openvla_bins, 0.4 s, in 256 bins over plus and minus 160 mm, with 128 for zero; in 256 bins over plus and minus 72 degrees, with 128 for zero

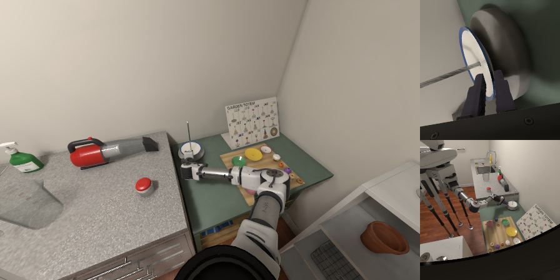R -119 98 863, -9 -20 98, 8 98 21, 14. Base. Head 14 40. Camera 691, 0 -76 -65

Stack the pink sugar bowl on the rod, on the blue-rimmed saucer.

166 141 93 122 134 112 124 128 128 128 128 128
